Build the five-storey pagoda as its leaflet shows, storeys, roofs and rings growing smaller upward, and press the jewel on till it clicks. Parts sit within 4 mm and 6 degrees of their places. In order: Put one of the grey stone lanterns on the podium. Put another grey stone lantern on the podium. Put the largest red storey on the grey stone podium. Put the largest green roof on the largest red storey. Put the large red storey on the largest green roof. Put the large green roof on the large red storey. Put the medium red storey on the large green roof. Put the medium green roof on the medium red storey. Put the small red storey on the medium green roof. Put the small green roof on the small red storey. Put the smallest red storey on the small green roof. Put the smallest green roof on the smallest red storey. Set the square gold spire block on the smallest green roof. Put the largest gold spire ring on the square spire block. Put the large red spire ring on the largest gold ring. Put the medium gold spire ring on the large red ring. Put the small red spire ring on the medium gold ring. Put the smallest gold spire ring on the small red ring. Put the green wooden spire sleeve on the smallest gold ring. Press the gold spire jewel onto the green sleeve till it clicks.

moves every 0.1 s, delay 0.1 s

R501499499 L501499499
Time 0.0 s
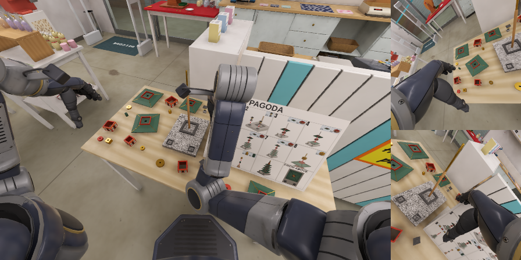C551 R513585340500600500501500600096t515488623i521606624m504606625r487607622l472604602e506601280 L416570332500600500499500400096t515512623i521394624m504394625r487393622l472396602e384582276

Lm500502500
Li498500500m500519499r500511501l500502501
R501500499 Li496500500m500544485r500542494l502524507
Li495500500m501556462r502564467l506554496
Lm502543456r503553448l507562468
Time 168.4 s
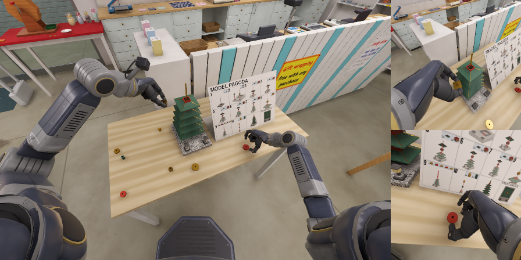C551 R568656355466594496486500599035t515512612i515582612m506544574r490540566l478539560e591615254 L468582359549587505511500401009t515471624i515439626m506455563r490457556l478458551e390580288

R500501499 L529476533501483500500
L529482530501486500500
L527488527500489500500
L522493522500492500500
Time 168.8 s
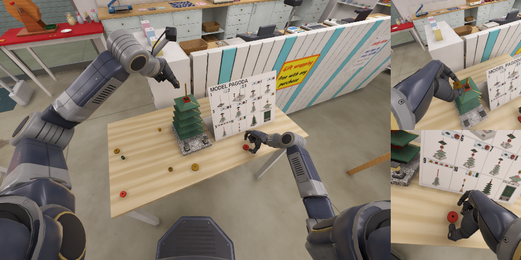C551 R567657355466594496486500599035t515512612i515582612m506544574r490540566l478539560e590616254 L482572376547587517535500406009t515471624i515439626m506455563r490457556l478458551e406565309

L517497516501494500500
L510501509
L504504503
L500504500500499500500
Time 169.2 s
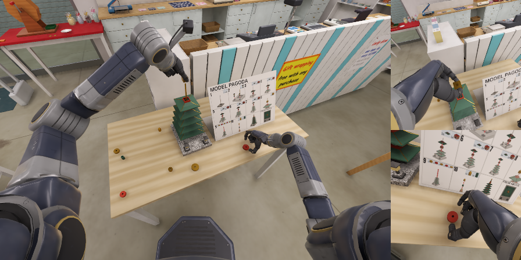C551 R567657355466594496486500599035t515512612i515582612m506544574r490540566l478539560e590616254 L487572381545587520540500408009t515471624i515439626m506455563r490457556l478458551e412563312

Le499498500
hold
hold
hold
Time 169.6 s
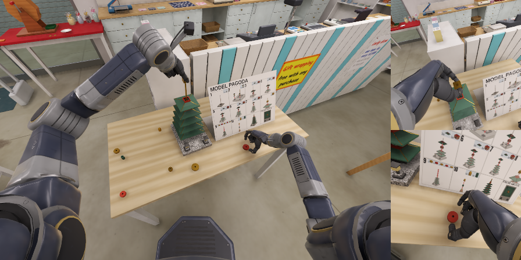C551 R567657355466594496486500599035t515512612i515582612m506544574r490540566l478539560e590616254 L487573381545587520541500409009t515471624i515439626m506455563r490457556l478458551e412562312

hold
R499499499 L498499498
R498499500
L498499499
hold
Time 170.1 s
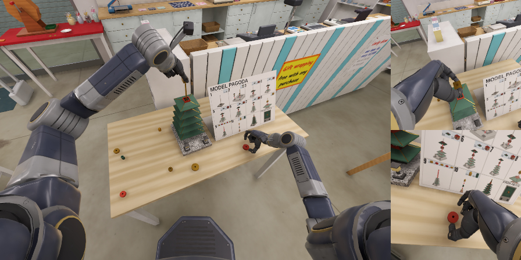C551 R567657355466594496486500599035t515512612i515582612m506544574r490540566l478539560e590616254 L487573381545587520541500409009t515471624i515439626m506455563r490457556l478458551e411562312

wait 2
L500500499
L500501499501499501500
L501501499501499502500
L501501499500499502500
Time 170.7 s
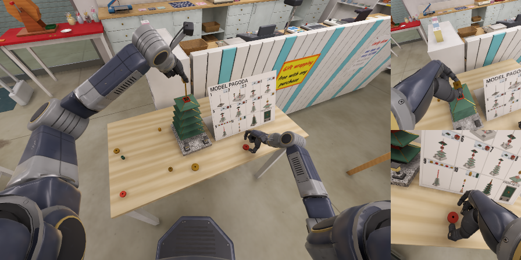C551 R567657355466594496486500599035t515512612i515582612m506544574r490540566l478539560e590616254 L487573381544587521542501409009t515471624i515439626m506455563r490457556l478458551e412562313

L500502499500499502500
L500503499
L500504498500500501500
L500506498
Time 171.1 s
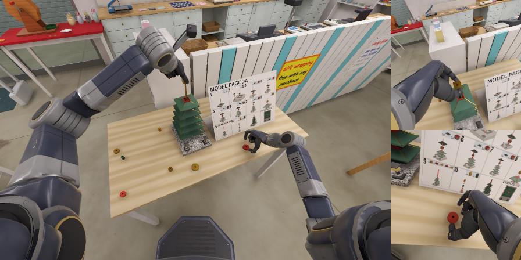C551 R567657355466594496486500599035t515512612i515582612m506544574r490540566l478539560e590616254 L487574381542588522542502409009t515471624i515439626m506455563r490457556l478458551e412562313

L500511499
L499516499
R500499499 L499520499
L499522499e497511496
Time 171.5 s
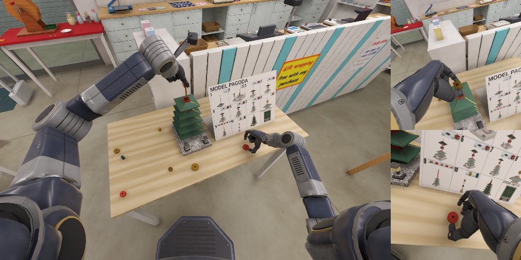C551 R567657355466594496486500599035t515512612i515582612m506544574r490540566l478539560e590616254 L487580381541588521542502409009t515471624i515439626m506455563r490457556l478458551e412567312

L499523498e498511496
L499523498e499512496
L499521499e499512496
L500518499e498510496
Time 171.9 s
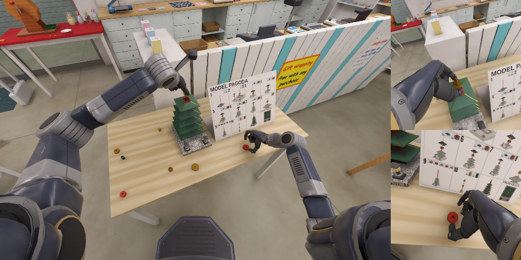C551 R567657355466594496486500599035t515512612i515582612m506544574r490540566l478539560e590616254 L487591381541588521542502409009t515471624i515439626m506455563r490457556l478458551e411572310

L500513499
L500509499
L499506499
L499504499
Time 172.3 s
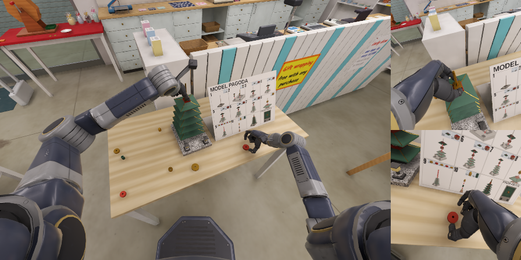C551 R567657355466594496486500599035t515512612i515582612m506544574r490540566l478539560e590616254 L487597381542588521542502409009t515471624i515439626m506455563r490457556l478458551e411575309

L499502499
hold
hold
Lt502485496i502514496
Lt502491498i501506499
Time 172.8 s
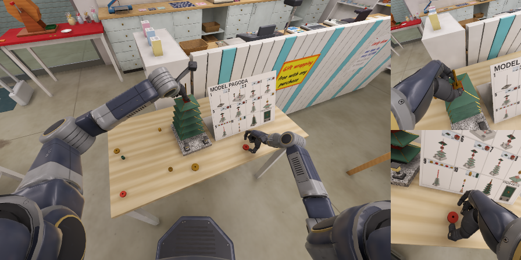C551 R567657355466594496486500599035t515512612i515582612m506544574r490540566l478539560e590616254 L487597382542588522542502409009t515471624i515440626m506455563r490457556l478458551e411575309

Lt501506502i499488502m500500502r500501501
Lt500523502i498472501m500501507r500501502l501501502
Lt498537499i498461498m500501509r500501505l501502505
Lt499533498i500472498m500501505r500501506l501503505
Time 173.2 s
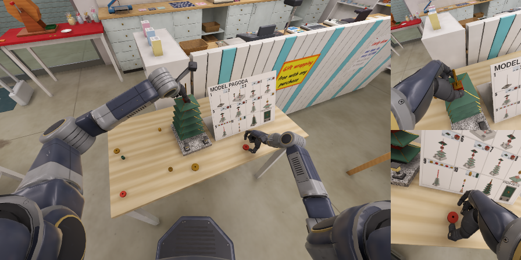C551 R567657355466594496486500599035t515512612i515582612m506544574r490540566l478539560e590616254 L487598381542588521542502409040t515490626i514414627m506456569r490458558l479459553e411575309

L500499498i502482497m500500506r500501504l500501506
Lt501510498i502491498
Lm500500503r500500502
Lr500500502l500500502
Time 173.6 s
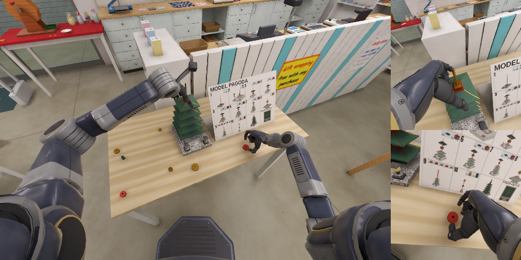C551 R567657355466594496486500599035t515512612i515582612m506544574r490540566l478539560e590616254 L487598381542588521542502409071t515512623i515395624m506456574r490459563l478461558e411575309

L499498499t500496501i500504501r500501504
L495493496t500489501i500511501
L490489492t500487501i500511501l501500500
L488489485t500488498i500513495
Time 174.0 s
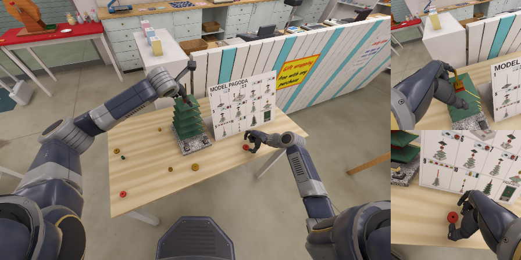C551 R567657355466594496486500599035t515512612i515582612m506544574r490540566l478539560e590616254 L485595380542588521542502409057t516502624i516405625m506456574r490460566l478461560e409574308

L490493477500501500500t499490493i499513488
L496504468500502501500t499488486i500514483e488505490
L503514460499504502500t501488490i500505496e489508489
L507521455498505502500t500493497i500504500m500500498r500500498l500500499e491514488
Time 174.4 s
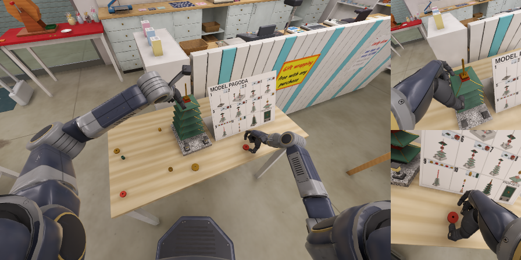C551 R567657355466594496486500599035t515512612i515582612m506544574r490540566l478539560e590616254 L484597367541589520539503408034t515487613i515421611m506456574r490460566l479461560e404577303

L508525454498505502500t501497494i501501496m501500500r500499500l500501500e495517488
L507529455499506502500t499499497i500503497m500500499r500500499l500500499e495517486
L507532456499507503500t500495496i501504498m500500498r500499498l500500498e494517485
L505535460498507503500t499502501i499499500m499500501r500500501l501500500e495518484
